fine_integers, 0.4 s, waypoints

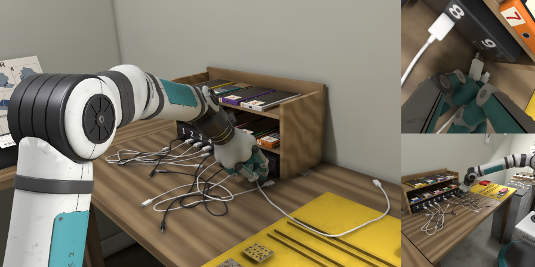R 631 323 22, 57 -3 -82, -6 -100 0, 4, tips 0 -5 143, -21 7 91, 6 11 148, 13 2 117, 11 -9 115. Base. Camera 103 -381 459, 45 83 -34, 86 -50 -7
63074,32343,2176,29856,-854,9295,412,0,-454,14333,-2057,733,9052,641,1088,14790,1281,225,11654,1069,-897,11522,0,0,0

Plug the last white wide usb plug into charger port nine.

63255,34072,1994,28440,-3236,9096,0,0,175,13933,-1991,646,9276,533,731,14608,1211,-296,11226,1327,-571,11059,-5,-19,0
